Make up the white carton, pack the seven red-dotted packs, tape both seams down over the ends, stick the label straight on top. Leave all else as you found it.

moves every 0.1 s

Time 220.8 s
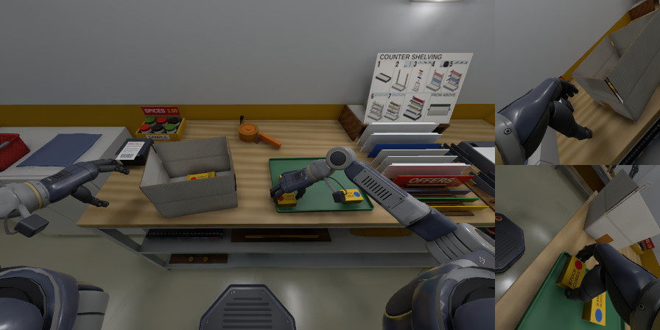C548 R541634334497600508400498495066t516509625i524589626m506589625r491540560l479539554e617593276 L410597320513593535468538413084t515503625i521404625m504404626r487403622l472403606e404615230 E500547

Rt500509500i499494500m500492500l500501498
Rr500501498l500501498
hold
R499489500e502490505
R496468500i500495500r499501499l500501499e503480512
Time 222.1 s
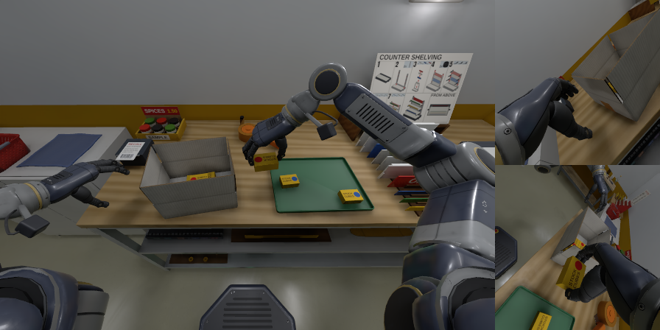C548 R515583337502600509401503489065t515508624i524588625m506588625r490543556l478541551e605561303 L410597320513593535468538413084t515503625i521404625m504404626r487403622l472403606e404615229 E500547

R453474505500498499500e459474527
R446487506500498499500t501510500
R441497507501498498500
R439503507e445492520
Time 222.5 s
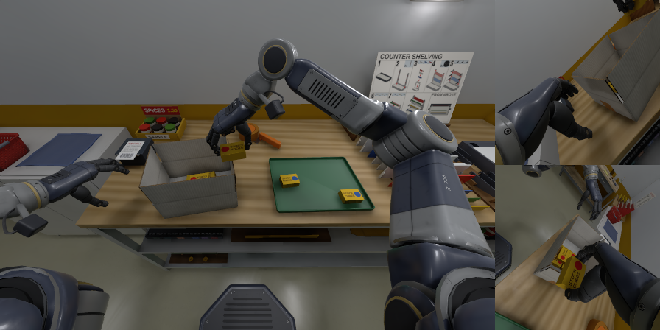C548 R491578340505599509401506486065t515508624i524588625m506588625r490543556l478541551e584552314 L410597320513593535468538413084t515503625i521404625m504404626r487403622l472403606e403615229 E500547

R438506507501499499500e442492515
R440508507501498499500e441495510
R447514506501498499500e447501505
R458522505501499499500e457508502
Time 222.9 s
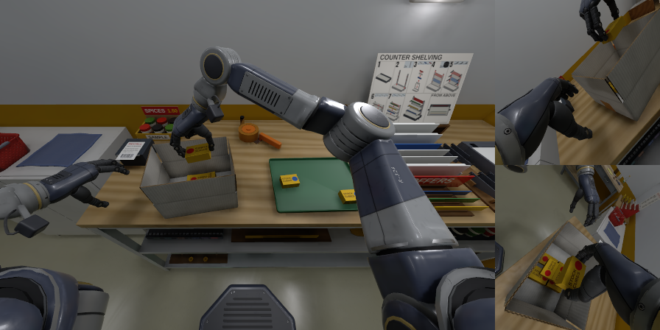C548 R465584343507599509402508484065t515508625i524588625m506588625r490543556l478541551e559550319 L410597320513593535468538413084t515503625i521404625m504404626r487403622l472403606e404615229 E500547

R472533504501499500500e473515501
R487544502
R496551501
R500552499e501529501
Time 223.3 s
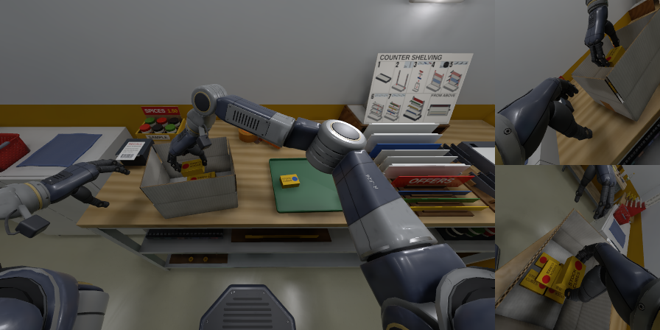C548 R459604345507599510402509483065t515508625i524588625m506588625r490543556l478541551e551559319 L410597320513593535468538413084t515503625i521404625m504404626r487403622l472403606e404615229 E500547

R501546498e502523500
R501536499e502518499
R502524499
R502514499500500500500
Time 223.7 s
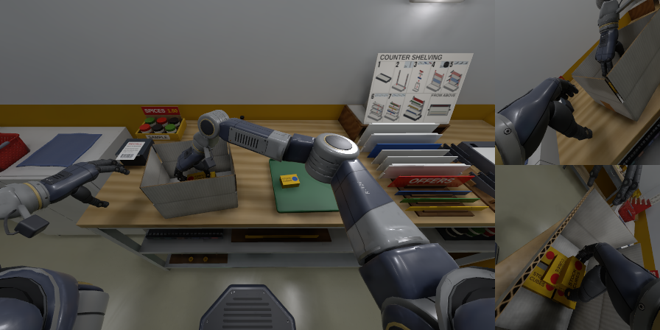C548 R459618344507599510402508483065t515508625i524588625m506588625r490543556l478541551e553567319 L410597320513593535468538413084t515503625i521404625m504404626r487403622l472403606e404615229 E500547

R502507499
hold
R501499499
hold
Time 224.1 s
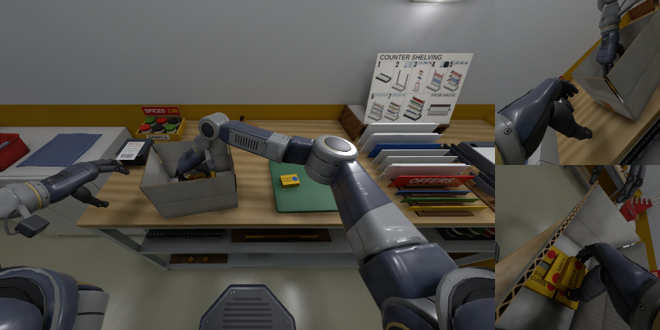C548 R459619344507599510402509483065t515508625i524588625m506587625r490543556l478541551e553569319 L410597320513593535468538413084t515503625i521404625m504404626r487403622l472403606e404615229 E500547

hold
Rt500506500i500498500m500497500
Rt499500500i500500501m500499500
Rt500498500i500502500m500502500
Rt500497500i500503500m500503500
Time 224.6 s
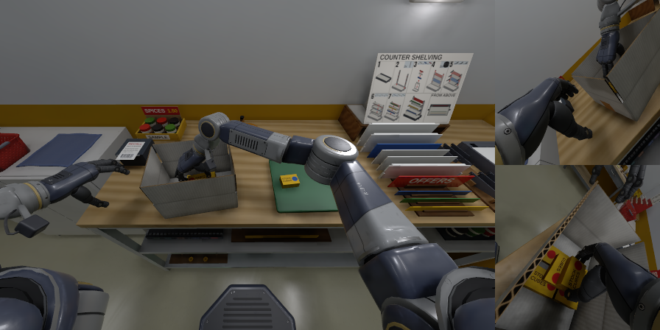C548 R459619344507599510402509483068t515506624i524589626m506589625r490543556l478541551e553568319 L410597320513593535468538413084t515503625i521404625m504404626r487403622l472403606e404615229 E500547

Rt500497500i500504500m500504500
Rt500492500i500507500m500507500r500499502l500499501
Rr500497503l501497503
Rr500498506l500498505
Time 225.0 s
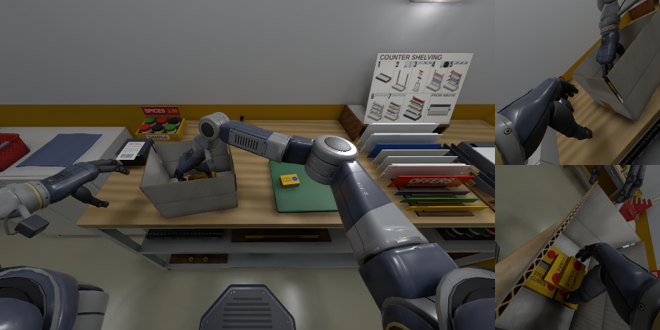C548 R459619345507599510402509483082t515498625i524596626m506595625r490541558l478540552e552568319 L410597320513593535468538413084t515503625i521404625m504404626r487403622l472403606e404615229 E500547

Rr500499504
Rl500500502
R501499499r500500502l501500502
R501498499
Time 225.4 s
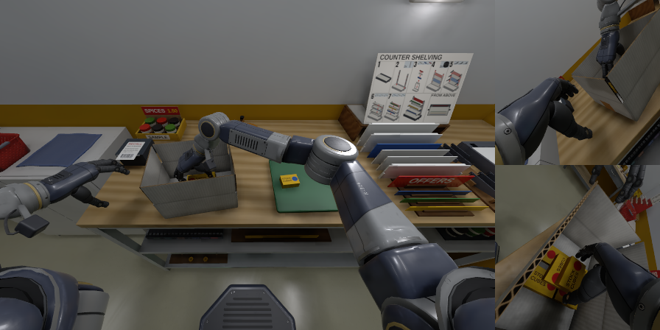C548 R459619345507599510402509483085t515497624i524596626m506596625r490540563l479539557e552568319 L410597320513593535468538413084t515503625i521404625m504404626r487403622l472403606e404615229 E500547

R501489499r500500502l501500502
R501476499r500500502l500500502
R501464499r500500502
R501453499r500500502e497475501
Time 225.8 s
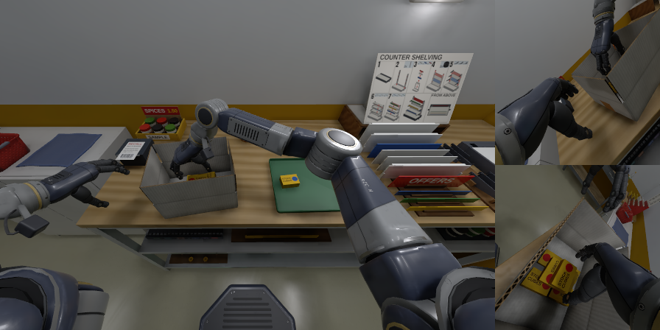C548 R459607345507599510402509483084t515497624i524596626m506596625r490540565l478539559e552564319 L410597320513593535468538413084t515503625i521404625m504404626r487403622l472403606e404615229 E500547

R501448498e494471500
R501446498e494471498
R501452499e493475497
R501463499e493481497
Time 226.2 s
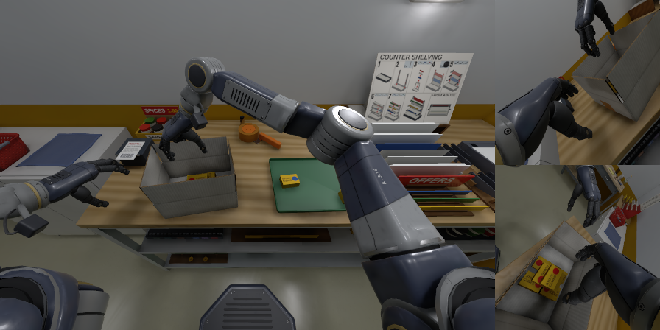C548 R459585345507599510402508483085t515497624i524596626m506596625r490540566l478539559e550551319 L410597320513593535468538413084t515503625i521404625m504404626r487403622l472403606e404615229 E500547

R502478499
R502490499
hold
hold
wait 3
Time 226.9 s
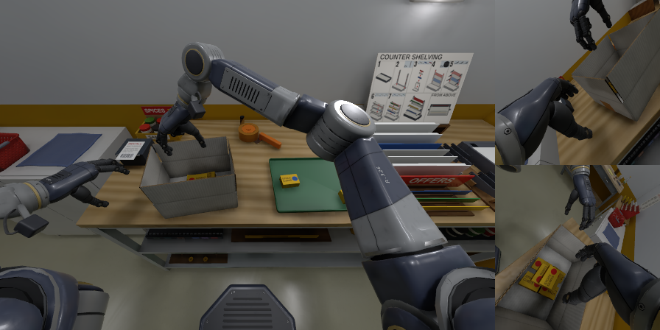C548 R459581345507599510402509483085t515497624i524596626m506596625r490540566l478539559e549548318 L410597320513593535468538413084t515503625i521404625m504404626r487403622l472403606e404615229 E500547

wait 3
Rt500498500i499503500m499502500r500499505l501500501
Rt500495499i498506499m499505500r499501525l501498514
Rt500492499i498508499m498508500r497527550l499510538
Rt500493499i498506499m498508500r497555549l493542546
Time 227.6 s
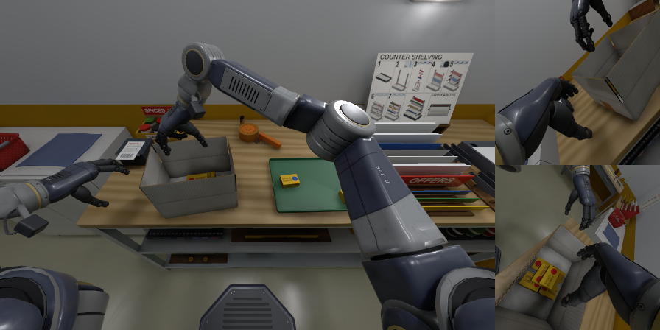C548 R459581345507599510402509483096t515490624i522604625m505603625r488552609l479541589e549548318 L410597320513593535468538413084t515503625i521404625m504404626r487403622l472403606e404615229 E500547

Rr498562526l492562527
Rr500534505l495550505
Rr500518497l499525494
Rl500510495
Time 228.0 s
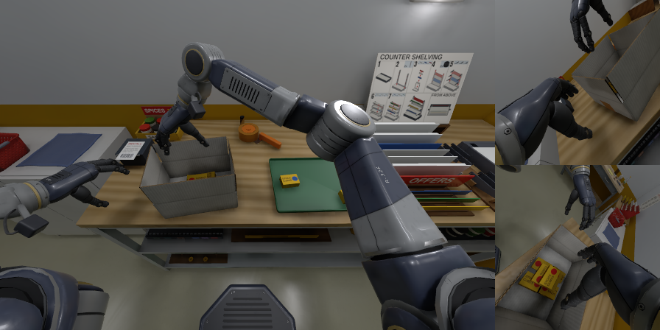C548 R459581345507599510402509483096t515488623i521604625m504606625r487604622l472601604e549548318 L410597320513593535468538413084t515503625i521404625m504404626r487403622l472403606e404615229 E500547

R516500500500501503500t500509502i500495501m500492500r500498499l500497501
R541500504500502509500i500495501m500490500r500495500l500496502 L501500499500501500500e502502505
R560500508500502513500t500507501i500497500m500495500r500495500l500496502 L501501502502504500500e503504508
R565499509500502514500t500503500i500502499m500496500r500495500 L500503506504510500500
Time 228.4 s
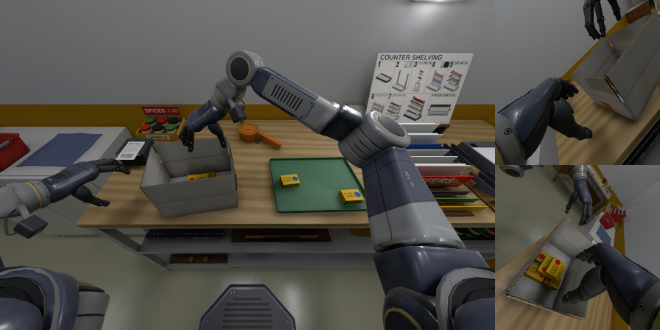C548 R477581347493599510401495486085t515497625i521595627m504598625r487600622l472596607e569554318 L410598321515592536464539416084t515503625i521404625m504404626r487403622l472403606e405616231 E500547

R562500508500503514500m500498500e563529484 L496507509505516499500e498500505
R560500508499503514500t500499500i500506498m500501500e557529478 L492510511506520499500e493495513
R559501507499502514500t500508501i500503499m500498500e548532475 L491510512506521499500
R558504507500502513500t500501500i501506498m500499500e540535472 L492510513507521499500
